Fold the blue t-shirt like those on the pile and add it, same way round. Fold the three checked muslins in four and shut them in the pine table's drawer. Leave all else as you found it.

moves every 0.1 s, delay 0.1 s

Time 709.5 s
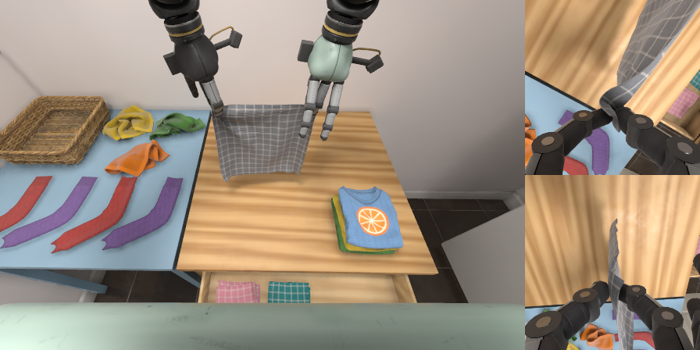C555 R528575353486599500499500400000t500489646i523578645m500504648r477578645e595507306 L476576354514599500545493411000t500510644i523413640m500493645r477412640e420484291 E500554

hold
hold
L500499499
hold
hold
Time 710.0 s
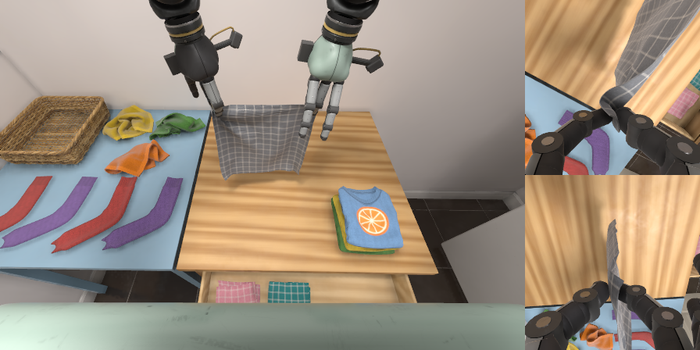C555 R528575353486599500499500400000t500489646i523578645m500504648r477578645e595507306 L476576354514599500545493411000t500510644i523413640m500493645r477412640e420484291 E500554

R500508506505500500500e501500500 L500507506506501500500
R501517514510501500500e505499497 L500516514511501500500
R501520516512502500500e506499496 L499519516513500500500
R501520516512502500500e506501498 L499519517513500500500t500497499
R501519517511501500500e503505502 L500518517511500500500t500496499i500501501m500505498r500501501
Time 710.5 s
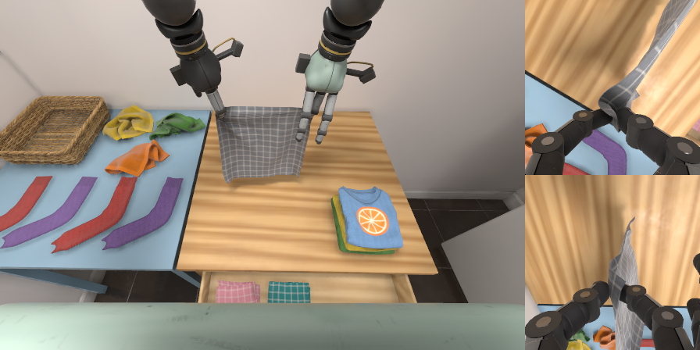C555 R529583359487598514497514401000t500489646i523578645m500504648r477578645e597506305 L476583361514598515544507411000t500510644i523413640m500493645r477412640e418485293 E500554

R501518518508501500500 L500518518508500500500t500497499m500504498e497515515
R500518518506501500500 L500518519506500500500m500503499e496520519
R500518519505500500500 L500518519505500500500
R500517517504500500500 L499517517504500500500i500499499r500499500
R500516511 L500515512503500500500
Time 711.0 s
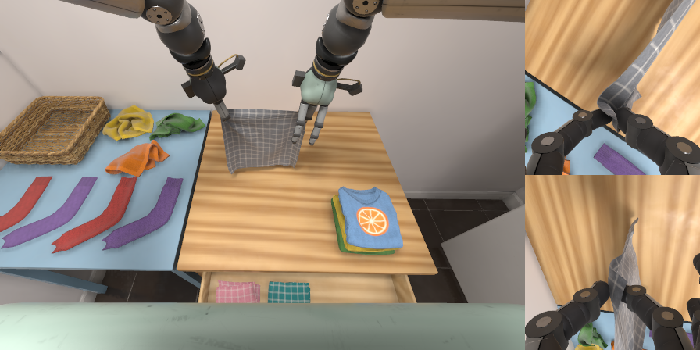C555 R529593370487595527496527404000t500489646i523578645m500504648r477578645e597511307 L476593372514595527544518412000t500510644i523413641m500493646r477413641e418493300 E500554

R500514495502500500500 L500514496
R500512481 L500513481r500499499
R500512474 L500512474r500498498e487507500
R500512474 L500512473r500499499e484511502
R500512475 L499513475r500501500e487510502
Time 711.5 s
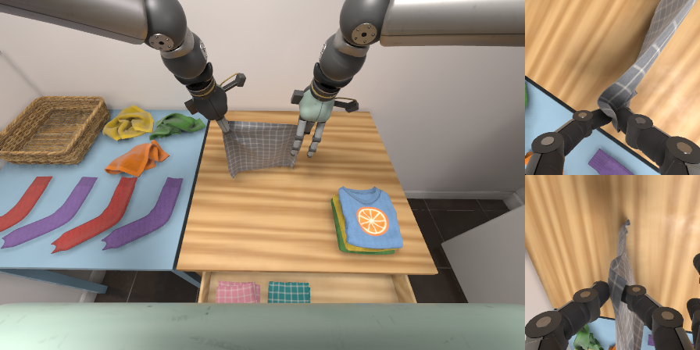C555 R529601365487595529496529404000t500489646i523578645m500504648r477578645e599515308 L476601367514595529544520413000t500510644i523412640m500493646r477411639e415496302 E500554

R500513475 L499513476r500501501e492506501
R500513475 L500513476e495503500
R500513475499500501500 L500513475e495504501
R500513475 L500513474499500500500e492509504
R500513475498500500500e504510502 L500513475498500500500e490514506
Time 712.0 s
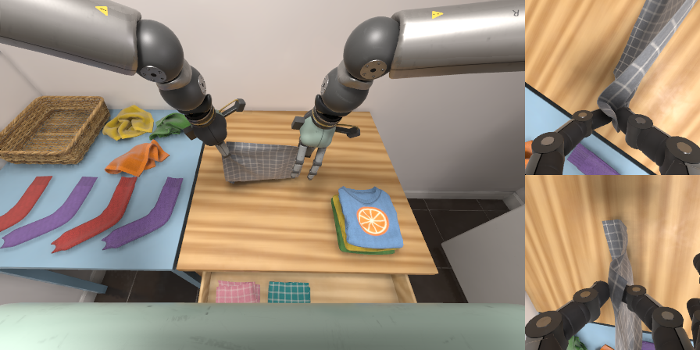C555 R529608353487595529496528404000t500489646i523578645m500504648r477578645e604517307 L476608355514595529544520413000t500510644i523412640m500493646r477411640e410499302 E500554

R500513476 L499514476498500500500
R500513476498500500500 L499514476498500500500r500500499
R500513475498499500500 L500513476498500500500e494512505
R500513475498499500500 L501513475498501500500e492517507
R500513475497500500500 L500513475497500500500r500499500e495514507
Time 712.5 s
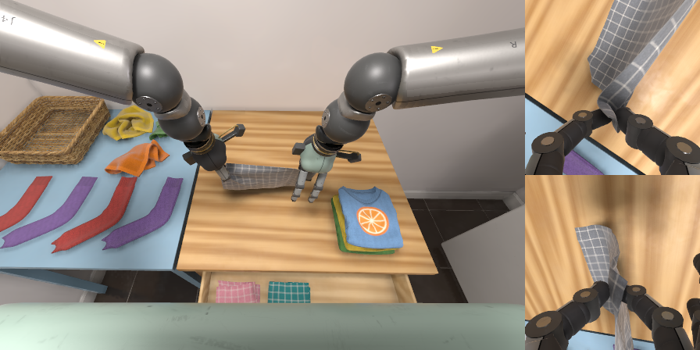C555 R529616339486596525497525403000t500489646i523578645m500504648r477578645e606522307 L475617340514596525544517412000t500510644i523412640m500493646r477412640e406505304 E500554

R500513476497500500500 L499513476497500500500
R500513475497499500500 L499513476497500500500
R500512475496499500500 L500513475496500500500
R500511475496500500500 L500512475496500500500r500501500e499513506
R500512475496500500500 L500512475496500500500e496519507
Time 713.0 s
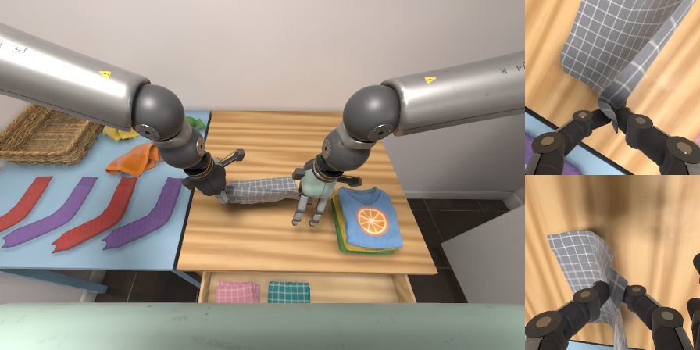C555 R529624325486597519497519402000t500489646i523578645m500504648r477578645e606526309 L475625327514597519544511411000t500510644i523412640m500493646r477411640e405511307 E500554

R499512476496499500500 L500513476496500500500
R500511478496499500500 L500512477497500500500
R500507486 L500506486
R500502494 L500501494499500500500
hold
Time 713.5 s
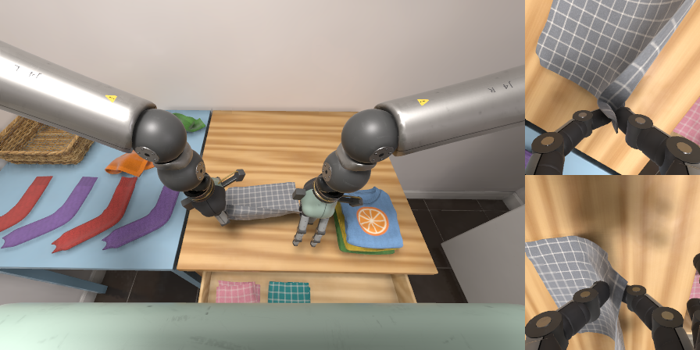C555 R529630315486598514498514401000t500489646i523578645m500504648r477578645e606529310 L475630317514598514544507411000t500510644i523412640m500493646r477412640e404517310 E500554

hold
hold
R500501509497500500500e501499499 L499502507498500500500
R500502518493499500500 L499504515495499500500
R499503522492499500500 L498505518493499500500
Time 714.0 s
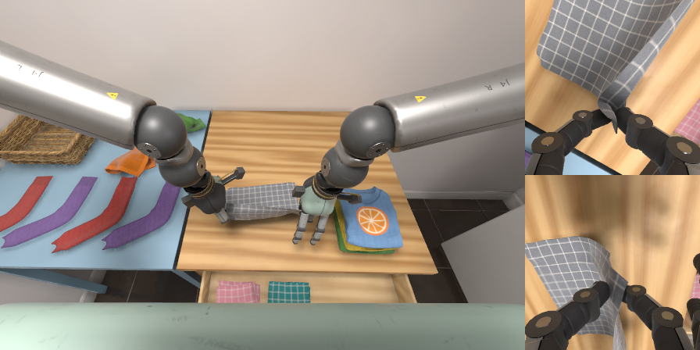C555 R529630318486599510498510401000t500489646i523578645m500504648r477578645e606529311 L475631320514598512545504411000t500510644i523412640m500493646r477412640e404518311 E500554

R499504522492499500500 L498505518493499500500
R499505520493499500500 L498505517494499501500
R499506519494499500500 L499507516495500501500
R499508519494499500500 L499508515496500500500
R499509519494499500500 L499508515496500500500
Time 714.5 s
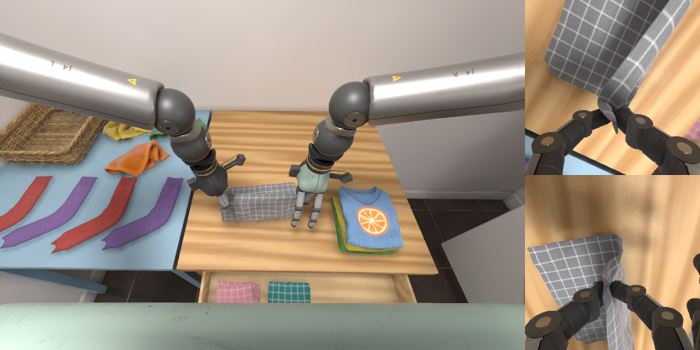C555 R528633329486599496500496400000t500489646i523578645m500504648r477578645e604532312 L474634329513599500546494411000t500510644i523412640m500493646r477412640e404521312 E500554

R499508519494499500500 L498509516496500500500
R499509519494500500500 L498509516496500500500
R500511517495500499500 L499510514497500500500
R500513516495499500500 L499513512498500500500
R499513515495499500500e482506509 L498514512498499500500
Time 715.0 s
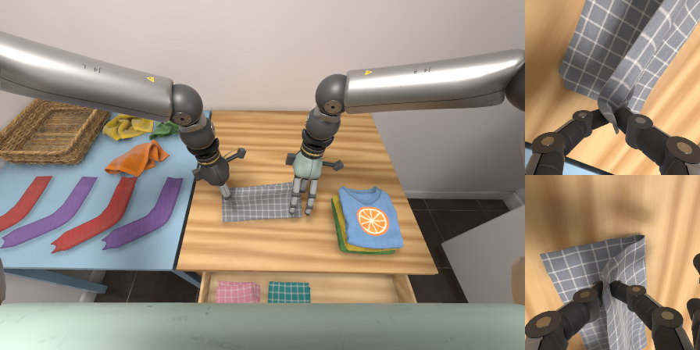C555 R528639340487598484502484401000t500489646i523578645m500504648r477578645e596536316 L474640338513599493546487412000t500510644i523412640m500493646r477412640e408526315 E500554

R499514515495499500500 L499514512498500500500
R499514516495499500500 L499513513498500500500
R500513514496500500500 L499512511498500500500
R500507508498500500500 L500507507
L500502501
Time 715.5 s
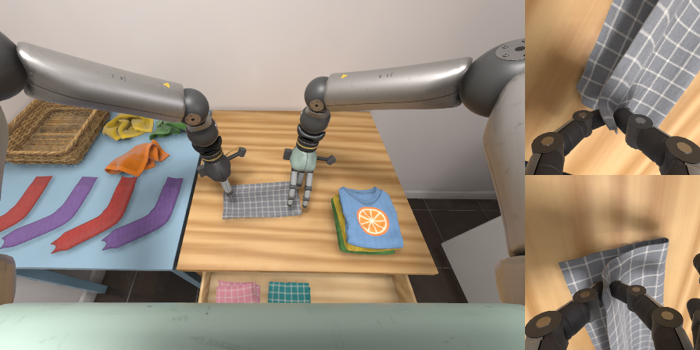C555 R527646348486596475503475403000t500489646i523578645m500504648r477578645e587541321 L473648344513598488546483413000t500510644i523412640m500493646r477412640e412532318 E500554

hold
hold
hold
hold
hold
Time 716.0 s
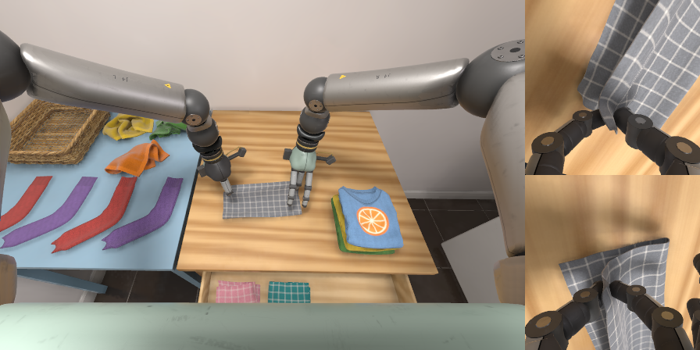C555 R527646348487596475503475403000t500489646i523578645m500504648r477578645e586541321 L473648345513598489546484413000t500510644i523412640m500493646r477412640e412532319 E500554

R500499499
R500501500499500500500 L500501500
R500505503 L500504502
R500508506498499500500 L500507503
R500509507497499500500 L500507504
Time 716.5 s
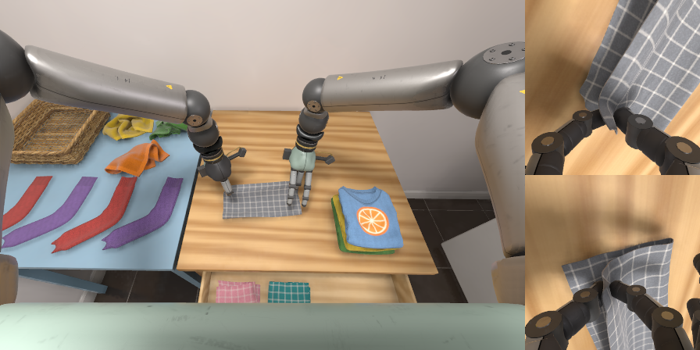C555 R527648349487596474503474404000t500489646i523578645m500504648r477578645e584542322 L473649345513598489546484413000t500510644i523412640m500493646r477412640e413533319 E500554

R500509506 L500507504
R501508506498500500500 L500507504501499499500
R501505504 L500505502
R500502501
hold
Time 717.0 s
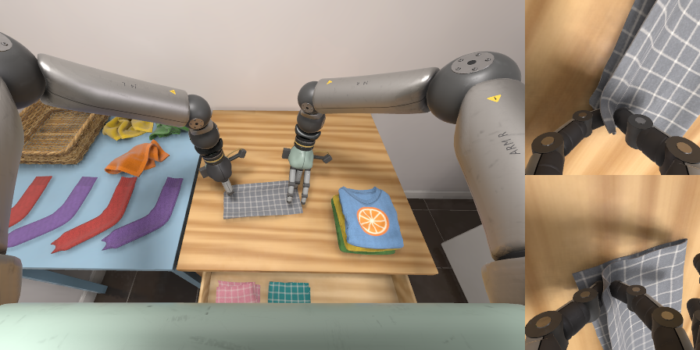C555 R527652353487594469504469405000t500489646i523578645m500504648r477578645e578546323 L473653348514598489546484413000t500510644i523412640m500493646r477412640e414536320 E500554

hold
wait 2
Rt500509495i500502499m500486492r500502499 Lt500499500i500498499m500502499r500498499
Rt500499498i500512494m500500497r500512494 Lt500507500i500493495m500494500r500493496
Rt500487499i500517490m500516499r500514492 Lt500515501i500487491m500485501r500488491
Rt500484499i500516490m500521499r500517489 Lt500517501i500487490m500482501r500489491
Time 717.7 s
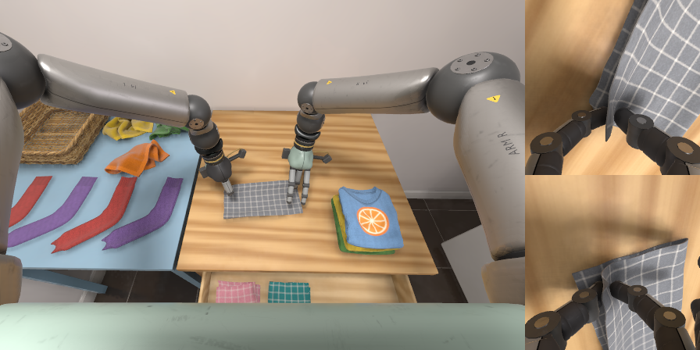C555 R527652353487594469504470405000t500489646i523581644m500505648r477581644e578546323 L473653348514598489546484413001t500511644i523410639m500492646r477409638e414536320 E500554

Rt500484500i500512491m500521500r500513491 Li500492494r500492493
Rt500491500i500510492m500512500r500511492 Li500496497
Rm500505500r500507494 Lr500498499
Rm500501500r500503497
hold
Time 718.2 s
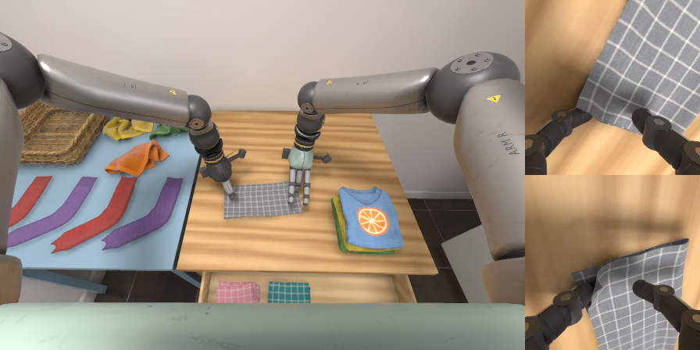C555 R527652353487594469504470405036t500473645i523602630m500526647r477601630e578546323 L473653348514598489546484413036t500527645i523397629m500474647r477397629e414536320 E500554

Rr500503497
hold
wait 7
R502500505 L498499503
R503500511 L496499507
R503499513 L496500509
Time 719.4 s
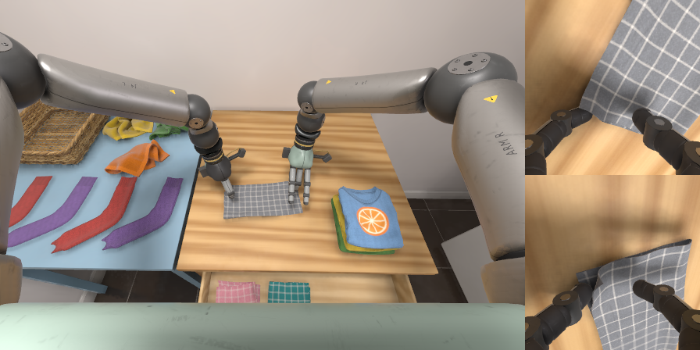C555 R528653355487594469504470405036t500472645i523602629m500526647r477601631e578546324 L472653349514598489546484413036t500528645i523398630m500474647r477398630e414536320 E500554

R503499513 L496500508
R503499513500500500500 L496498506
R503498513 L497497505
R502498512 L497497505
R502496510 L498496505
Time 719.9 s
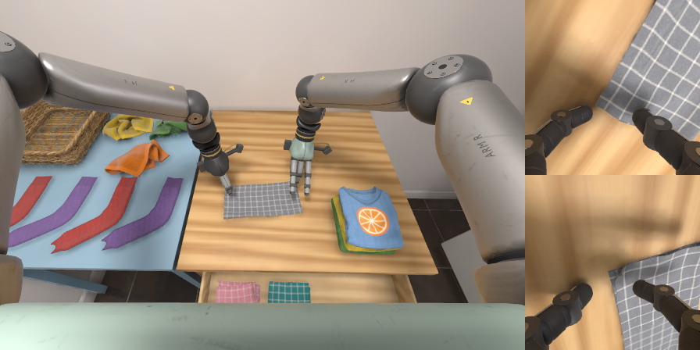C555 R529652363487594469504469405036t500472645i523602629m500526647r477601631e571547325 L471653353514598489546484413036t500528645i523398630m500474647r477398630e414536320 E500554

R501491506 L499492504
R500487503 L501487501
R499485501 L502485500
R499485499 L502485501
R498486496502505500500 L503486500501497501500
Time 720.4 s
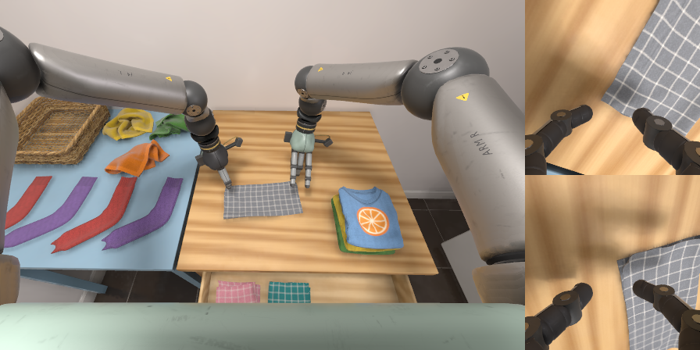C555 R529647366487594469504470405036t500472645i523602629m500526647r477601631e568545325 L470647355514598489546484413036t500528645i523398630m500474647r477398630e414533319 E500554

R498487493504509499500 L505487498502493502500
R499487490505511499500 L507487497502491503500e505492500
R498487490506513500500 L507487497502490503500e505491500
R497487491506513500500 L507487497503490503500
R497487490506512500500 L506488497503491502500
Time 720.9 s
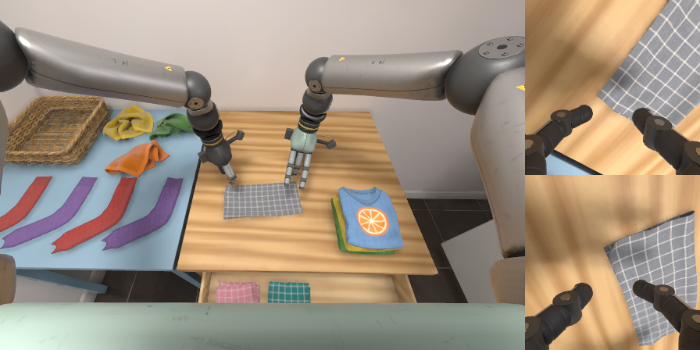C555 R528640363483597481485478404036t500472645i523602629m500526647r477601631e581541322 L473641355511599495559489420036t500528645i523398630m500474647r477398630e415529319 E500554

R496487490506512500500 L506488497503491502500
R497488491505512500500 L505489498502491502500
R498492494503507500500 L504493498501495502500
R499497498501502500500 L501497499501498501500
hold
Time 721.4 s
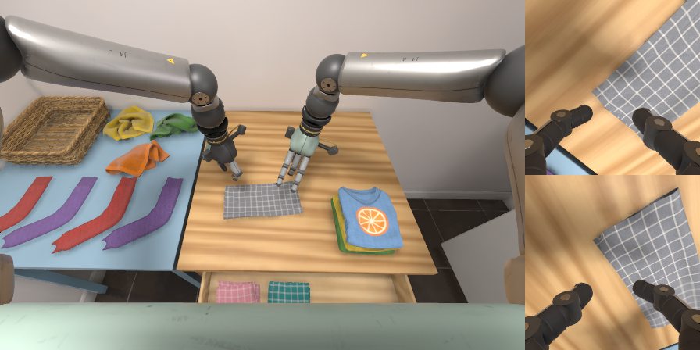C555 R526635359481598492468486406036t500472645i523602629m500526647r477601631e593539319 L476636354508600500570494429036t500528645i523398630m500474647r477398630e416526318 E500554

hold
hold
hold
R499500489500506500500t500497500m500503500 L504500499498496501500t500503500m500497500
R497500480501513499500t500493500m500506500 L508500500497491502500t500507500m500493500
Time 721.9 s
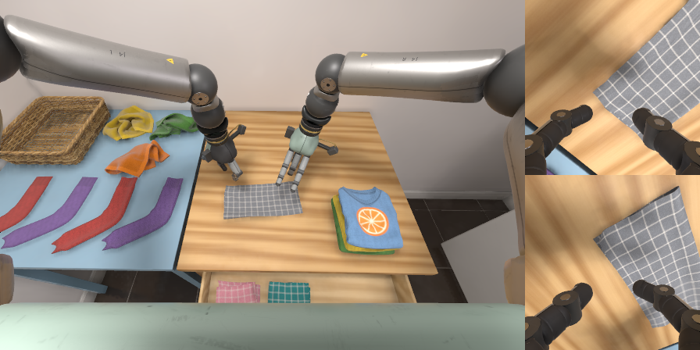C555 R526635359481598492467486407036t500472645i523602629m500526647r477601631e593539318 L476636354508600500571494430036t500528645i523398630m500474647r477398630e416526318 E500554

R496500476502515499500t500490500m500509500 L511500500497489502500t500510500m500490500
R496500476502515499500t500491500m500508500 L510499500498489502500t500509500
R496501477501515498500 L510500500498489502500
R495500477501514499500e503501498 L509500501497489502500m500497500
R495500477502515499500 L509500501497490502500
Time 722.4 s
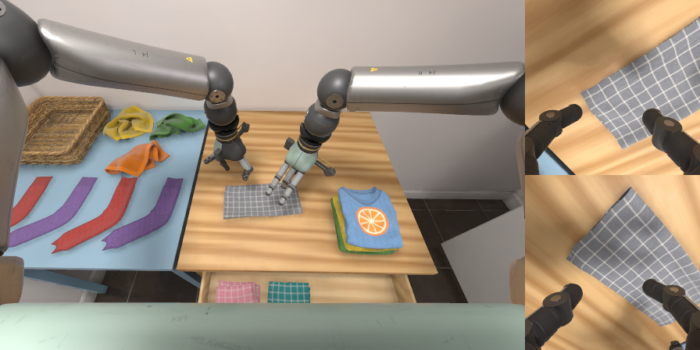C555 R524636347482598500442490420056t500463645i523602629m500536647r477601631e599541316 L481636355505600496584494446056t500538645i523398630m500464647r477398630e422528321 E500554

R496500477502515499500 L510500501498490502500m500499500
R495500477501515499500 L510500500498489502500
R494501478501514499500 L509500500497489501500
R490503483501514498500 L510502499497490502500
R486505489501515498500 L511505498497489502500
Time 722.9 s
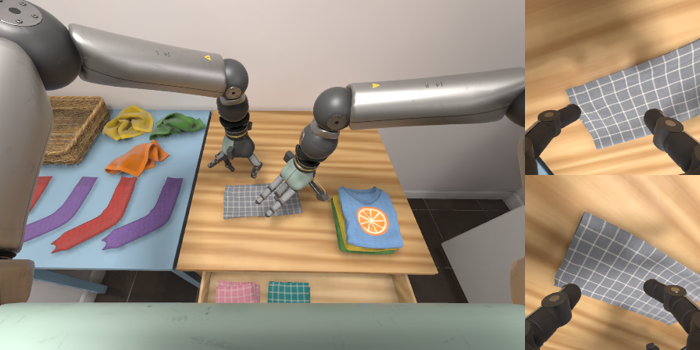C555 R521636335485599508421493439057t500462645i523602629m500536647r477601631e600542316 L486636356503600491593494465058t500538645i523398630m500463647r477398630e429530323 E500554

R483506492501515499500 L512506497497489502500
R483506493502515499500 L511506497498490502500
R483505493502515499500 L512506496498490502500
R483506493501514499500e473502509 L512506496497489502500
R483506493501514499500 L512506496497489502500
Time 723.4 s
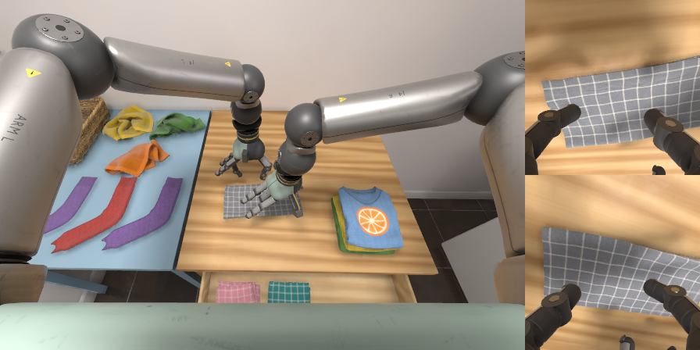C555 R512640331491599514407497464057t500462645i523602629m500536647r477601631e588544321 L493640354501599486599497485058t500538645i523398630m500463647r477398630e437535324 E500554

R483506493502515499500e470498507 L512506496498490502500
R483506493502515498500e465494507 L512506496498490502500
R484506494501514498500e468498505 L511506497498490501500
R488511495501510499500e479506504 L508511498498493501500
R494518496501505500500 L504518497499496501500
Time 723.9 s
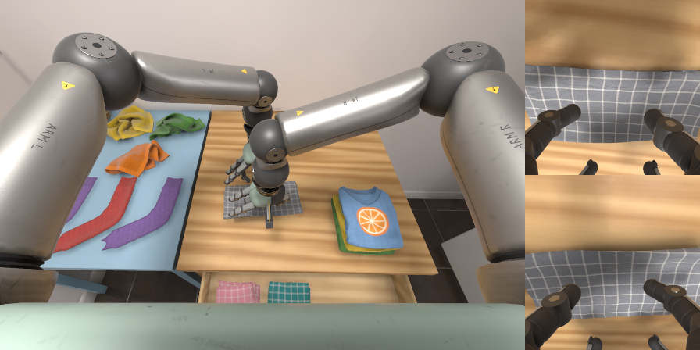C555 R504643329497598518401500488057t500462645i523602629m500536647r477601631e571543325 L499643353501598482600499503058t500538645i523398630m500463647r477398630e444541325 E500554

R498520499501502500500 L503520499500498500500
R501522498 L500522498
R500512499 L500512499
hold
hold
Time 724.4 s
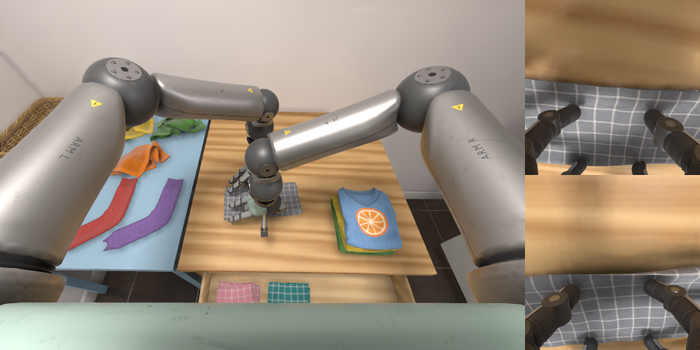C555 R503655328499598519400500493057t500462645i523602629m500536647r477601631e567552325 L501655352501598480600500507058t500538645i523398630m500463647r477398630e448549325 E500554

hold
R500499499
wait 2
R500500499500500501500 L500500499
R500502499500500502500 L500502498500500501500
R500504500 L500504498
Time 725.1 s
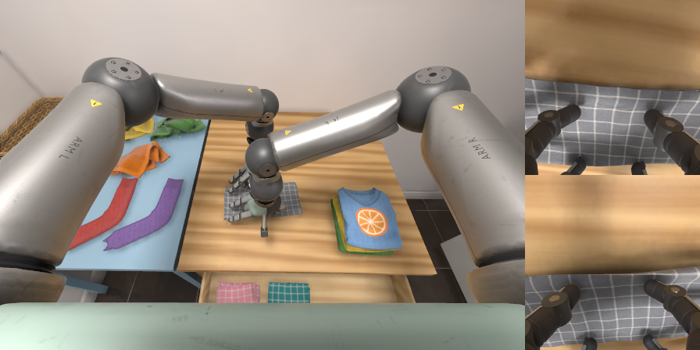C555 R503655328498598519400500493057t500462645i523602629m500536647r477601631e568552325 L501655352501598480600500507058t500538645i523398630m500463647r477398630e448549326 E500554

R501503500 L500503498
R500502500 L499502498
R499502499 L499502498
R499502499 L499502498
R500503500 L499503498
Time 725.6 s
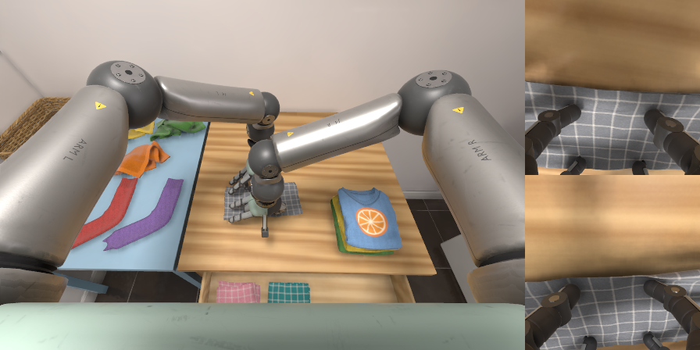C555 R503657329497598519400499493057t500461645i523602629m500536647r477601631e568553325 L501657352501598480600501507058t500539645i523398630m500463647r477398630e448550326 E500554

hold
R500502499m500501500
hold
Lt500500499
hold
L500502498m500499501
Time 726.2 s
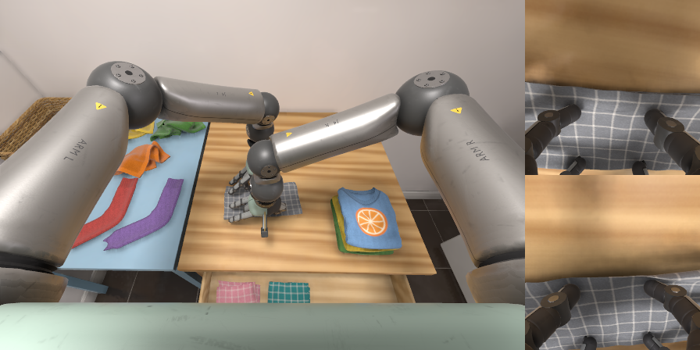C555 R503657329498598519400499493058t500461645i523602629m500536647r477601631e568553326 L501657352501598481600500507058t500539645i523398630m500464646r477398630e448550326 E500554

Rt500501500
Rm500501499
Lt500500501
L499502498
Rm500501500
hold
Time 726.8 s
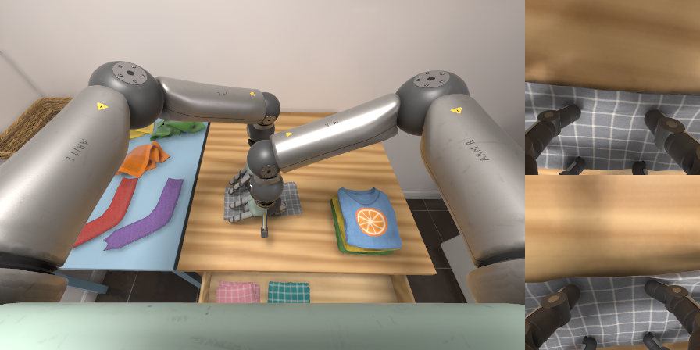C555 R503657329498598519400499493058t500461645i523602629m500537646r477601631e568553325 L501657352500598480600501507058t500539645i523398630m500463647r477398630e449550326 E500554

Rm500500501 Lm500498500
hold
R500502499500500499500
R499502499500500498500
hold
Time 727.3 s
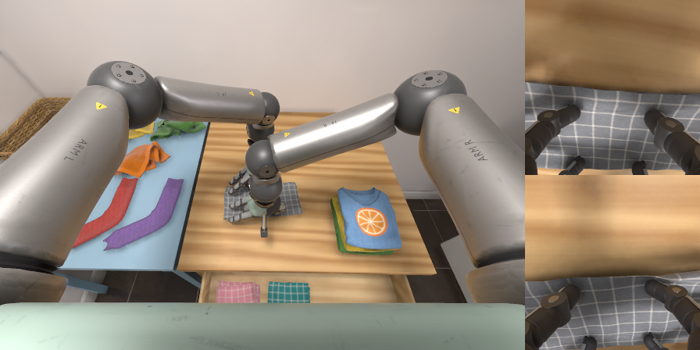C555 R502657329499598519400500493058t500461645i523602629m500537647r477601631e567553326 L501657352501598481600501507058t500539645i523398630m500463646r477398630e448550326 E500554

hold
R501502499
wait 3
Lm500498501
Rt500500501m500502501
hold
hold
Rt500503500m500497500r500502498 Lt500496500m500503500
Rt500507500m500493500 Lt500493500m500507500
Rt500510499m500490500 Lt500490500m500510500
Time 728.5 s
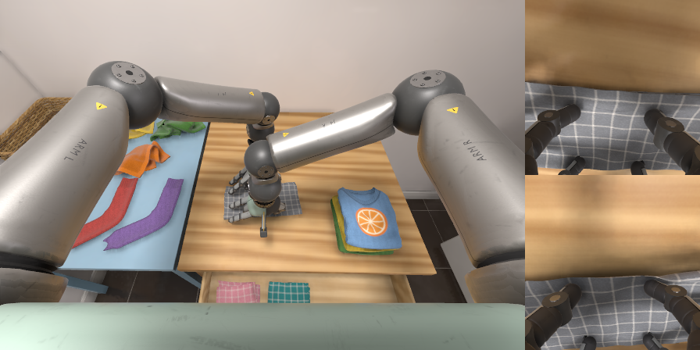C555 R502657329499598519400501493057t500462645i523602629m500536647r477601631e566553326 L501657352501598481600501507058t500538645i523398630m500463647r477398630e449550326 E500554

Rt500512499m500488500 Lt500488500m500512500
Rt500503499m500496499r500502498 Lt500498500m500503500
Rt500506499i500496503m500491498r500500499 Lt500494498i500501501m500508498r500501501
Rt500509498i500494505m500487497r500497503 Lt500490498i500505504m500513497r500505504
R501502499i500494505r500494504 Li500508506m500514497r500507506
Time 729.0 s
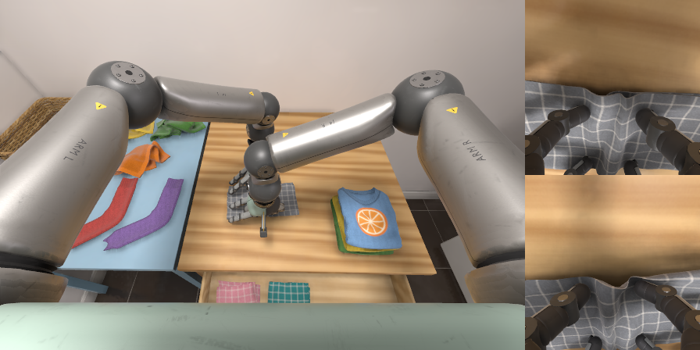C555 R502657329499598519400501493039t500471644i523602629m500527646r477600632e566553326 L501657352501598480600500507041t500531645i523398630m500472646r477398630e448550326 E500554

R500502499t500508499i500494505m500491498r500494504 Lt500491499i500507506
Rt500507499i500494505m500493499r500494504 Lt500492499i500506505m500507499r500506505
R499502499t500506500i500493505r500493504 L499502498i500507504r500507505
Rt500503501i500493504m500499501r500493504 Lt500497500i500506504m500501501
R500502499i500496502m500502502r500493504 L499502498i500502501m500499502r500502501
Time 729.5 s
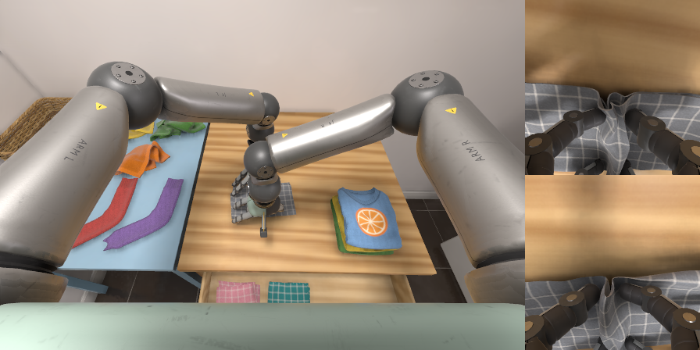C555 R502657329500598519400501493014t500481643i523592638m500512643r477590639e566553325 L501657352501598480600500507015t500519643i523408638m500487643r477407637e448550326 E500554

Ri500497501m500503502r500497502 Lt500500501i500503501m500498501
Ri500499500r500502499 L498503499i500500499m500497501
Ri500503498m500502501r500506497 Li500497498m500497501
Rt500499501i500506497m500503501r500508495 Lt500501501i500494496r500498498
Ri500507496r500507495 Li500493496m500497501r500496497
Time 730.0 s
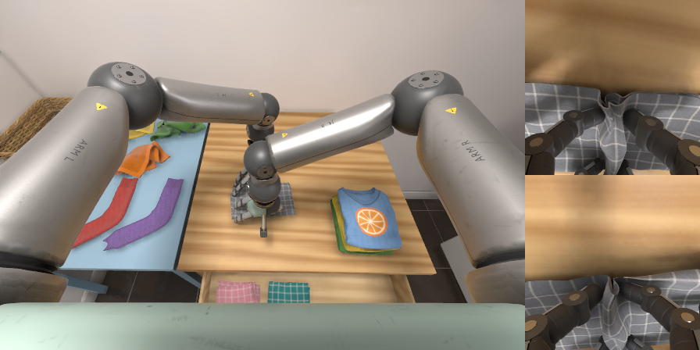C555 R503657329500598519400501493014t500482643i523588639m500514645r477589640e566553326 L501657352501598480600500507015t500518643i523410639m500486645r477409638e448550326 E500554

Ri500506496m500503501r500506495 Li500494496r500495496
Ri500505496m500503501r500506496 Li500495496r500495496
Rr500505497 Lt500502501i500497497m500497501r500496497
Rt500498501i500503497r500503498 Li500497498r500497498
Ri500503498r500502498 Li500497498r500497498
